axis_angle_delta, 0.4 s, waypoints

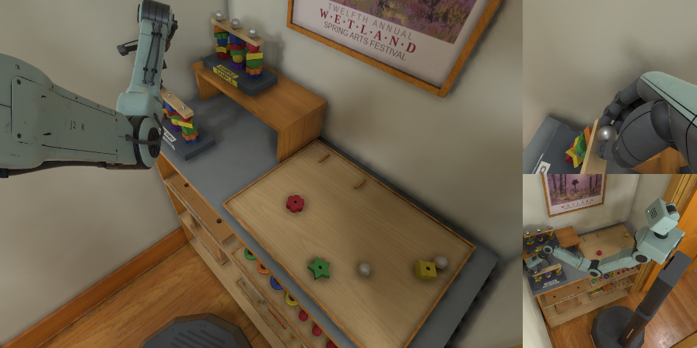R 671 348 175, 1 2 -100, 55 83 3, 19, tips 19 38 149, 31 76 150, 8 76 150, -13 49 79. Base. Camera 55 -283 678, 59 25 -76, 39 -92 0

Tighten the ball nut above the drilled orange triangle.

position: 0.1 0.0 0.0; rotation: -0.01 0.02 -1.00 2.7; gripper: 0.2; thumb: 0.2 2.2 -0.7; index: -0.1 -1.1 -0.4; middle: 0.0 -1.2 -0.5; ring: 0.0 0.0 -0.6
base: 0.0 0.0 0.0
